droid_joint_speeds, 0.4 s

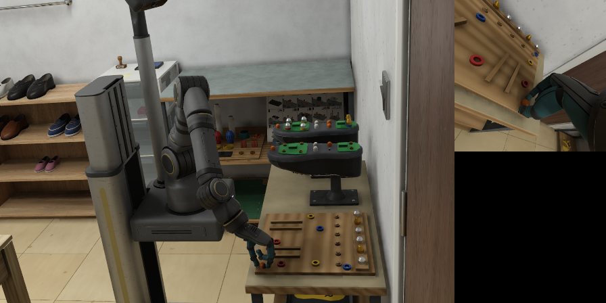R joints 40 21 -25 115 67 38 -100, 332 -339 23, 0 0 -100, 97 -25 0, 8, tips 13 24 105, 13 53 105, 5 37 62. Torso joints 406. Base. Camera 515 -1448 790, -20 90 -38, 98 17 -11

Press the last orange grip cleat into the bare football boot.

[0.00, 0.00, 0.00, 0.00, 0.00, 0.00, 0.00, 1.00, 0.000, 0.013, -0.001, 0.003, -0.010, 0.000, 0.000, 0.000, 0.000, 0.000, 0.000, 0.000, 0.000]
